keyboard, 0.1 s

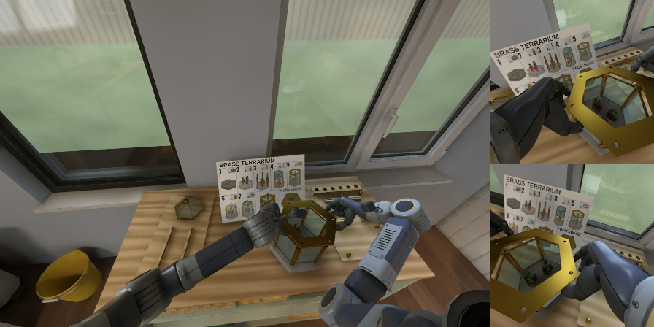R 318 598 376, -46 89 -5, -10 1 100, 36, tips 13 11 124, 15 82 125, 6 44 73, -10 40 65, -21 40 58. L 131 596 356, 44 89 4, 10 -1 -100, 36, tips 14 -12 124, 15 -83 125, 6 -44 73, -10 -40 65, -22 -40 59. Base. Camera 802, 0 66 76, 100 0 0

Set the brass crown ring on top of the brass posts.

R> a1 f2 w1 x1 L> a1 f3 w1 i1 q1 x1
